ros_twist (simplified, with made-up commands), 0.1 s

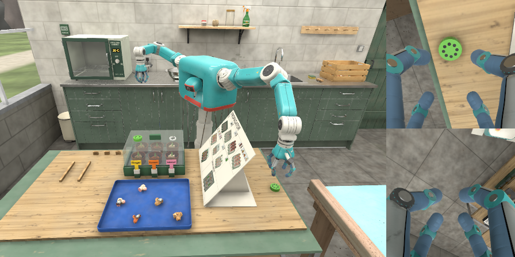R 328 -393 246, -1 0 -100, 58 81 0, 30, tips 0 -22 123, 22 0 124, 0 22 123, -22 0 123. L 169 801 116, -1 -1 -100, 99 13 -1, 62, tips 0 38 123, 37 0 123, 0 -38 123, -37 0 123. Base. Camera 893 1264 692, -47 -76 -45, -85 52 2

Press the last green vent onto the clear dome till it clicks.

right_twist: {linear: {x: 0.000, y: 0.000, z: 0.000}, angular: {x: 0.00, y: 0.00, z: 0.00}}
right_gripper: {position: 0.030}
right_thumb: {thumb_x: 0.000, thumb_y: 0.000, thumb_z: 0.000}
right_index: {index_x: 0.000, index_y: 0.000, index_z: 0.000}
right_middle: {middle_x: 0.000, middle_y: 0.000, middle_z: 0.000}
right_ring: {ring_x: 0.000, ring_y: 0.000, ring_z: 0.000}
left_twist: {linear: {x: -0.001, y: 0.001, z: -0.114}, angular: {x: 0.00, y: 0.00, z: 0.00}}
left_gripper: {position: 0.062}
left_thumb: {thumb_x: 0.000, thumb_y: 0.000, thumb_z: 0.000}
left_index: {index_x: 0.000, index_y: 0.000, index_z: 0.000}
left_middle: {middle_x: 0.000, middle_y: 0.000, middle_z: 0.000}
left_ring: {ring_x: 0.000, ring_y: 0.000, ring_z: 0.000}
cmd_vel: {linear: {x: 0.000, y: 0.000}, angular: {z: 0.00}}
